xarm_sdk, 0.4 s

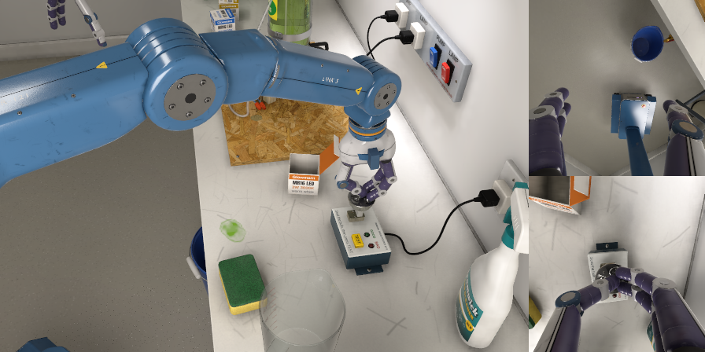R 678 -494 105, 10 -6 -99, 70 -71 12, 0, tips 0 -5 140, 12 7 143, -12 8 143. L 656 226 210, 0 0 -100, 0 -100 0, 126, tips 0 75 145, 12 -74 147, -12 -74 147. Camera 44 -731 764, 59 43 -69, 59 -81 0
right.set_servo_cartesian([678.4, -493.6, 105.2, 173.3, -1.4, 44.9])
right.set_gripper_position(0)
right.move_thumb(0.0, -4.8, 140.1)
right.move_index(11.5, 6.6, 143.2)
right.move_middle(-11.5, 7.5, 142.8)
left.set_servo_cartesian([656.4, 226.2, 210.1, 179.9, 0.1, 0.0])
left.set_gripper_position(850)
left.move_thumb(0.0, 75.2, 145.4)
left.move_index(11.5, -74.1, 146.5)
left.move_middle(-11.5, -74.1, 146.5)

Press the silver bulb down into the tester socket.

right.set_servo_cartesian([670.6, -488.6, 141.6, 173.9, -1.5, 44.8])
right.set_gripper_position(810)
right.move_thumb(0.0, -73.5, 146.4)
right.move_index(11.5, 66.4, 148.5)
right.move_middle(-11.5, 67.0, 148.9)
left.set_servo_cartesian([658.9, 224.9, 209.1, 180.0, 0.2, 0.0])
